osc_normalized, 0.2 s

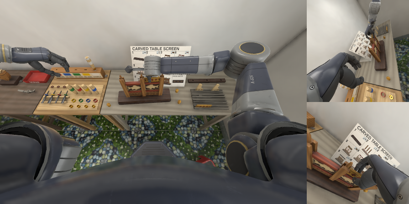R 518 25 221, 3 0 -100, 100 5 3, 19, tips 15 30 124, 23 64 125, 6 64 125, -10 40 63, -22 40 56. L 442 423 357, 12 -17 -98, -55 81 -21, 30, tips 15 -25 124, 24 -69 125, 6 -70 126, -10 -40 66, -22 -39 60. Base. Head 0 62. Camera 98 2 707, 47 0 -88, 0 -100 0

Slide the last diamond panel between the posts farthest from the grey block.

[0.000, 0.000, 0.010, 0.000, 0.000, 0.000, 0.59, 0.000, 0.000, 0.000, 0.000, 0.000, 0.000, 0.000, 0.000, 0.000, 0.001, -0.002, 0.008, -0.003, 0.002, 0.011, 0.000, 0.000, 0.000, 0.000, 0.000, 0.000, 0.38, 0.000, 0.000, 0.000, 0.000, 0.000, 0.000, 0.000, 0.000, 0.000, 0.000, 0.000, 0.000, 0.000, 0.000, 0.000, 0.000, 0.000, 0.000, 0.000, 0.000]
